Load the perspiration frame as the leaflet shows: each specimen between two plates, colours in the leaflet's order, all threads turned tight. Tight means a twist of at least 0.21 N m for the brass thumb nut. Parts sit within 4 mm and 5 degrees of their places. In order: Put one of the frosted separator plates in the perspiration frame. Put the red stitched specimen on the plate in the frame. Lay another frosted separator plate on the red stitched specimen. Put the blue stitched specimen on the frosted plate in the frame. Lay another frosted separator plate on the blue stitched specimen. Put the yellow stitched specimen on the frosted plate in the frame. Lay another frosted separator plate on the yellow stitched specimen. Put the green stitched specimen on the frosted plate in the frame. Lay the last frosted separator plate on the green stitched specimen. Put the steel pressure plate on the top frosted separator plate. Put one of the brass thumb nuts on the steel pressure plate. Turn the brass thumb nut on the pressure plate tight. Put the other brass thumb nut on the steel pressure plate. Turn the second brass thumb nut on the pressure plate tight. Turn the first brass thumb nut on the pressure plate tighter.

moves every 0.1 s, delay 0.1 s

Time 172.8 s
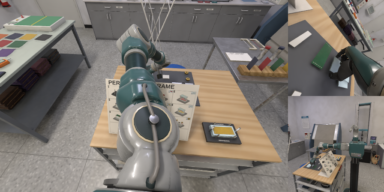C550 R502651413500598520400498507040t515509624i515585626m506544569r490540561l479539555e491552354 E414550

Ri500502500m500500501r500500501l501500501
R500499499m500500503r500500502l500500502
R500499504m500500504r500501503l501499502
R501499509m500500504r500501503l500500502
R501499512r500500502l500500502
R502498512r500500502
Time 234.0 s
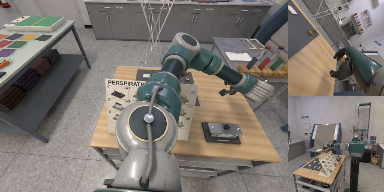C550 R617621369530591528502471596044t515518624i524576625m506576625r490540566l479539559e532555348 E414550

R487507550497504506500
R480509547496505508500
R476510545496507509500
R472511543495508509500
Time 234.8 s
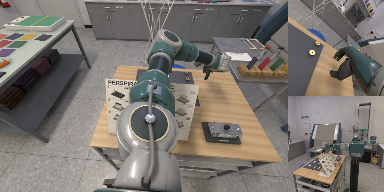C550 R597631406510599510527488595044t515518624i524576625m506576625r490540566l479539559e517555353 E414550

R469514532493510508500
R474513525495508506500
R481511516497506504500
R490508507498503502500
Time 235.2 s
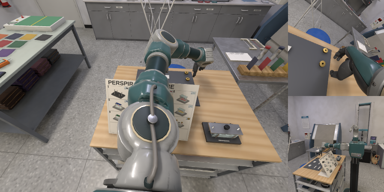C550 R586637417501600501539499592044t515518624i524576625m506576625r490540566l479539559e515555353 E414550

R495505502
R498501499500501500500
hold
R499499498
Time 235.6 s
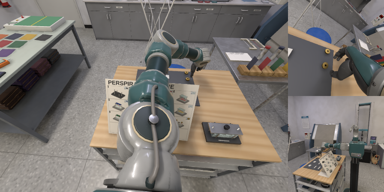C550 R585639418500600500540500592044t515518624i524576625m506576625r490540566l479539559e516555353 E414550

hold
R498501498
R494511500
R491522502
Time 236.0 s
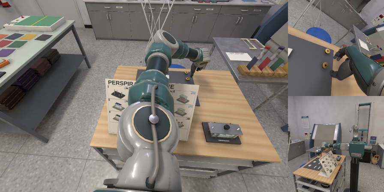C550 R585641418500600500540500592044t515518624i524576625m506576625r490540566l479539559e516556353 E414550

R491527503
R494525501
R496519499
R498513498
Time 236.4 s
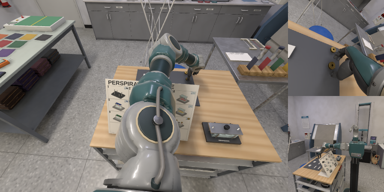C550 R582651419500600500540500592044t515518624i524576625m506576625r490540566l479539559e521559351 E414550

hold
R499501498
hold
Rt500506500i500495500m500495500
Rt500511500i500489500m500489500
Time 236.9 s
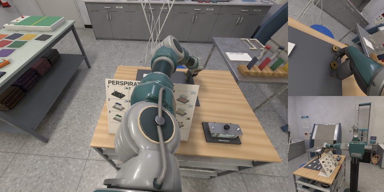C550 R582653419500600500540500592042t515518624i524575625m506576625r490540566l479539559e522560351 E414550

Rt500512500i500489500m500488500
Rt500502500i500498500m500498500
Rt501508498i499497499m500497499r500500499
Rt502520493i498490497m500492496r500500497l500501498
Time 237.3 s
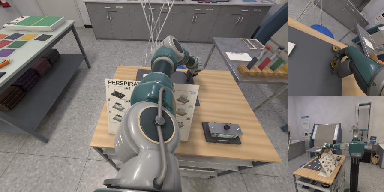C550 R582653419500600500540500592026t515527624i524568625m506567625r490540566l479539559e522560351 E414550

Rt504532487i498484495m499485494l501500497
Rt503527490m500488495r500500497l501501497
Rt502520494i499487497m500490497r500500497l501501498
Rt502519494l501501498
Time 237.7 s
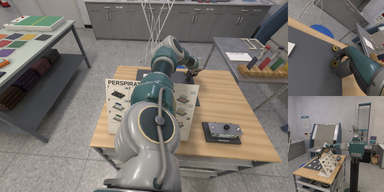C550 R582653419500600500540500592021t515530623i524567625m506565624r490540562l479540556e522560351 E414550

Rr500500497l500500498
Rt502520493i498488496l500500498
Rm500491496r500501497l500500498
hold
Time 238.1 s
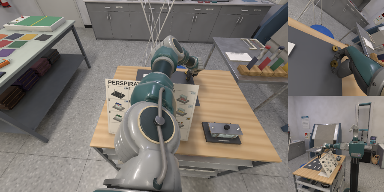C550 R582653419500600500540500592021t515530623i524566625m506565625r490540559l479540553e522560351 E414550

R498498497r500501498l500501498
hold
R498498497
Rt503521493r500501499l500501499
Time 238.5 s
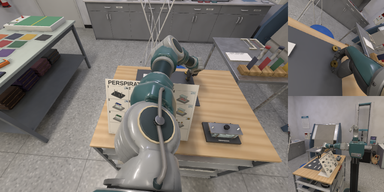C550 R582653419500600500540500592021t515530623i524566625m507565624r490541557l478541552e522560351 E414550

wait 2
R498491497r500501499
R499482497
R501471495501498499500
R505466490502497498500
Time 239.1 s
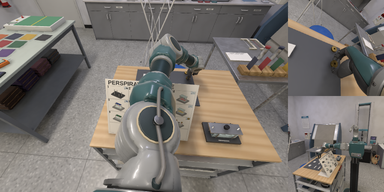C550 R582650419501600500540500592021t515530623i524566625m507565624r490542556l478542551e519558352 E414550

R515467479503493495500
R525471469505488493500t503522492i497487496m499490496
R532475463506486491500t504526490i497486495m499489495
R534478461507486490500t504529488i497484494m499487494
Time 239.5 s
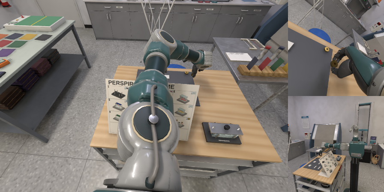C550 R589637412507600505530493595021t515530623i524566625m507565624r490543556l478542551e515555353 E414550

R533481460506486490500t504530487i498483494
R532483459505486489500
R530485457505487488500t504530488
R528486455504487488500t504527490i497485495m500488495
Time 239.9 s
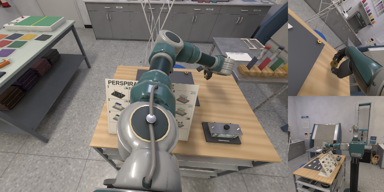C550 R605628394521596518506480598020t515530623i524566625m506565624r490543556l478542551e523555351 E414550

R525487453503489489500t504530487i497483494m500487494
R521490450502490490500
R514493448501492492500t503527489i498484495m500489495r499501500
R509497446500495494500t503522492i498487496m500491496
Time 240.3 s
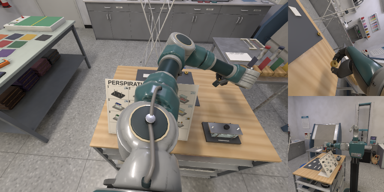C550 R615623375533591526487477596020t515530623i524566625m506564624r490543556l478542551e532556348 E414550

R505500446497497498500t503525491i498485496m499489496e521499491
R502503446495498502500t503529489i497484495m499488495
R502504446493498506500t504530487i497483494m499487494
R502507446491499509500t503527489i497484494m500488495
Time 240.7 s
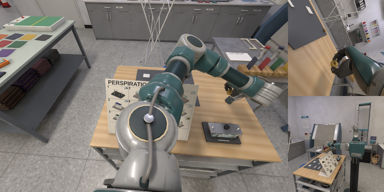C550 R618623352533591524482481597021t515530624i524566625m506565624r490543556l478542551e541556344 E414550

R504507446490498512500
R505507447490498513500t503529488i498483494m500487495
R506507449489498514500
R506508452489498514500t503527490i498484495m500489496
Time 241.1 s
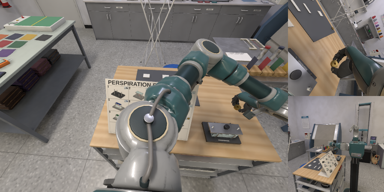C550 R619627330517598512482491598021t515530623i524566625m506565624r490543556l478542551e554557335 E414550

R505508461491498511500t502520493i498488496m500492497
R504507472494499508500
R502505485497499505500
R500503493498500502500
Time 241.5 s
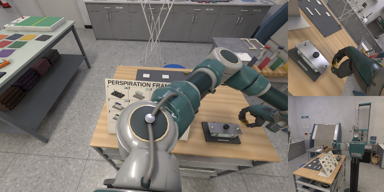C550 R621630316502600501480499598021t515530624i524566625m506565624r490543556l478542551e561560328 E414550

R499501497
R499500499
hold
hold
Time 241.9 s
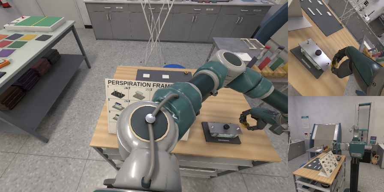C550 R621631314501600500480500598021t515530624i524566625m506565624r490543556l478542551e562560327 E414550

hold
hold
R499499500
R499500501
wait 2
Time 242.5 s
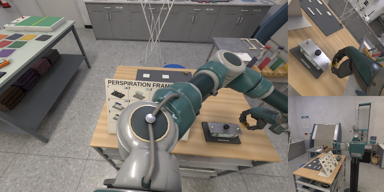C550 R621631315501600500480500598021t515530624i524566625m506565624r490543556l478542551e562560327 E414550

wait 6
R498499499
R496500498500500501500
R495502498
R495503497501500501500
R495502498
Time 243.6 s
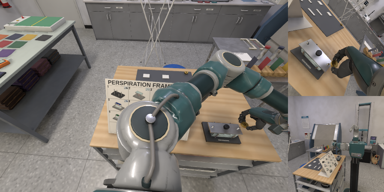C550 R620632315500600500480500598021t515530624i524566625m506565624r490543556l478542551e562560327 E414550

R495502497
R495502498500500501500
R495503498
R496503498
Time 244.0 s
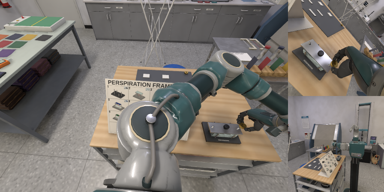C550 R618633314499600501480499598021t515530624i524566625m506565624r490543556l478542551e561561328 E414550

R497503498
R498502499
R499502499
R499502499
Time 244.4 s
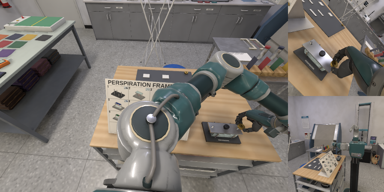C550 R617635314498600501480499598021t515530624i524566625m506565624r490543556l478542551e561561328 E414550

R499503499
R499503499
R499504499
R499504499
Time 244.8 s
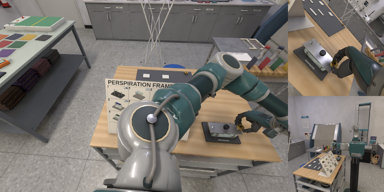C550 R618636314498600501480499598021t515530624i524566625m506565624r490543556l478542551e561562327 E414550

R499504499
R499503499
hold
hold
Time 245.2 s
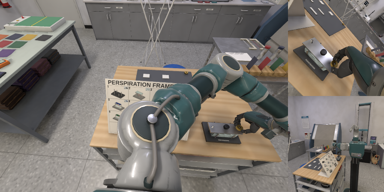C550 R617638314498600501480499598021t515530624i524566625m506565624r490543556l478542551e562563327 E414550

R499500499500500499500
R499500499500502498500
R499500499499511498500t503523492i498486496m500490496
R499500500500522499500t503527490i498484495m500488495
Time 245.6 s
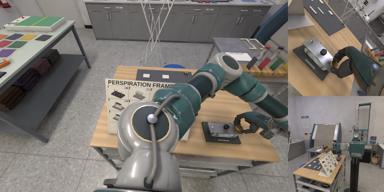C550 R618638314500600500486500599021t515530624i524566625m506565624r490543556l478542551e561562328 E414550

R499500500500528500500t504530488i498482494m499486494
R499500499500527500500t503523492i498487496m499490496
R500500499500518499500t501508498i499496499m500497499
Rt500499500i499501500m501501500
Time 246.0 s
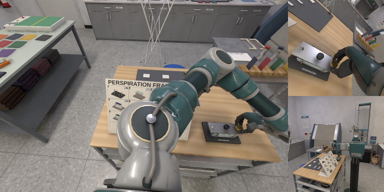C550 R618638314500600500519500598021t514529624i524566625m506564624r490543556l478542551e557561332 E414550

R500500499500501500500t500499500i499502500m501502500
Rt500499500i499503500m500502500
Rt500499500m500503500
Rt500493500i500506500m500506500r500499501l500499501
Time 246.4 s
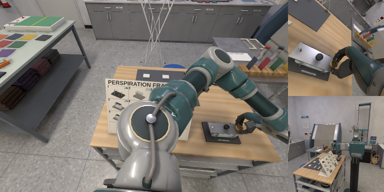C550 R618638314500600500522500598027t515527624i523569625m506567624r490543556l478542551e556560333 E414550

Rt500486500i500511500m500512501r500500503
Rt500486500i500512500m500512501r500499504l501498505
Rt500491500i500507500r501497505l501499503
Rm500504500r500498506l501499506
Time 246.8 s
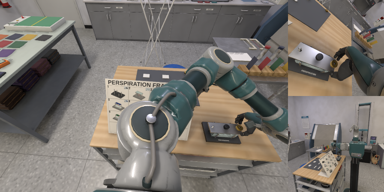C550 R618638314500600500522500598052t514513624i524581625m507580625r490542560l478540555e556560333 E414550

Rr500500504
Rr500501503l500499504
Rr500500502l500500502
R498499498
R498499496
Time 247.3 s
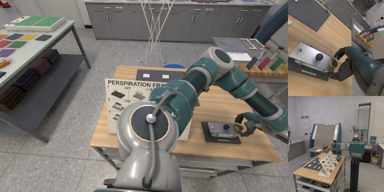C550 R618638314500600500522500598054t514512624i524581625m507581625r490541565l478539559e556560333 E414550

R498499495
R498499494
R497499494
R497499494
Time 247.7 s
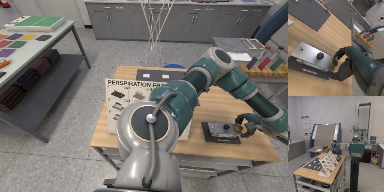C550 R617638312500600500522500598054t514512624i524581625m507581625r490541566l478539559e556560332 E414550

R499499493
R505499492
R511499491
R513500488
